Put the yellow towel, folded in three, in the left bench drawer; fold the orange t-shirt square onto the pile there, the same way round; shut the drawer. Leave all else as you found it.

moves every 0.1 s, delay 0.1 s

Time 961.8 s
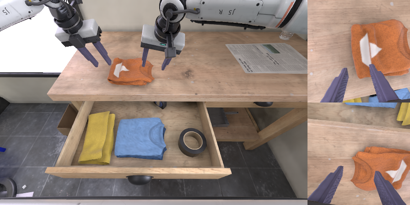C552 R499586364481591538402479501071e576518297 L446586369517595525599483499049e393531287 E500552

hold
hold
hold
hold
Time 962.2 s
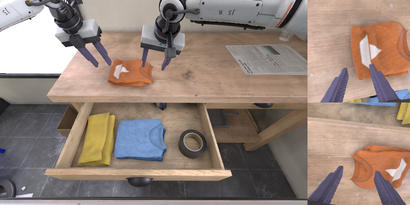C552 R499585364481591538402479501071e576518300 L446586369517595526599483499049e393531290 E500552

hold
hold
R497502505 L501502505
R494504511500500499500 L502504510
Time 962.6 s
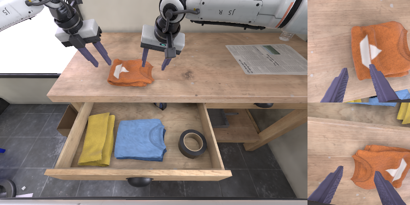C552 R499585364481591538402479501071e576518300 L446586369517595526599483499049e393531289 E500552

R492505515 L503505512500500501500
R491506516500500499500 L502505514
R491507516500500498500 L502506515
R491508517 L502508515
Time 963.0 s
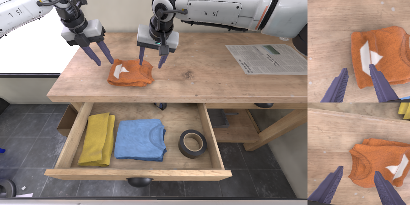C552 R496588371483591537402481501071e569521301 L447588375516595526599484499049e398532293 E500552

R492509516501500498500 L502509514500500501500
R492510515 L503509513500500501497
R493510513500500499500 L503510511501500501500
R494511510500500498500 L502511508
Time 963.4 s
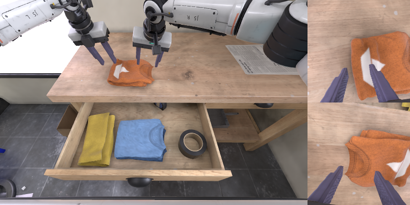C552 R492592378485591537401483501071e559525303 L448592381515596525599485499049e404533296 E500552

R496511507 L501511506500499501500
R497511505501500498500 L501511504500500501500
R498511503 L502512502
R498511501 L501512500
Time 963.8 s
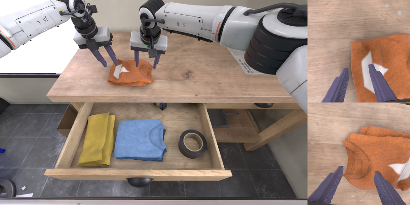C552 R490597381487592537401486501071e553528303 L449597383514596526599486499046e407535298 E500552

R499512500 L501511500
R500512500 L501510500
R500510500 L501510500
R500508500 L500508500
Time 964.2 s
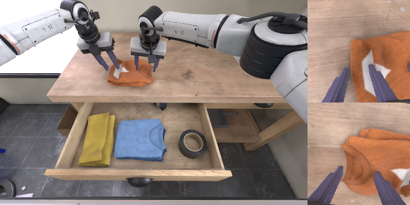C552 R490602381488592538401486501071e552531303 L449602383514596526599486499046e408538298 E500552

L500504500
L500501500
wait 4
L500500499
hold
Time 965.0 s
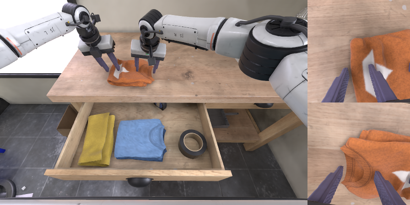C552 R490603381488592538401486501071e552532303 L449604383514596526599486499046e408539298 E500552

hold
L500500500
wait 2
R500502500 L500501500
R499504500500500499500 L500503500
R499505500 L500506500
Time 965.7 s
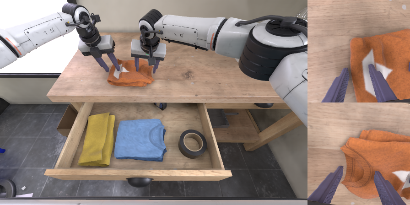C552 R490604381488592538401486501071e552532303 L449604383514596526599486499046e407539298 E500552

R500505500500500499500 L500506500
R500505500500501499500 L500505500
R500504500500500499500 L500505500
R500503500500500499500
